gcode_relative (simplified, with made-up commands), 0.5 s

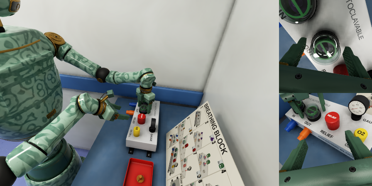R 503 60 1022, 57 60 -56, 72 -70 -1, 75. L 591 210 952, 0 0 -100, 77 -63 0, 73. Camera 665 -446 1474, -14 83 -53, 98 19 5

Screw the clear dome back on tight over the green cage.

T1 G91 G1 X0.0 Y0.1 Z0.0
T2 G91 G1 X-0.5 Y0.4 Z10.9 A0.0 B-0.1 C3.1 S73.7
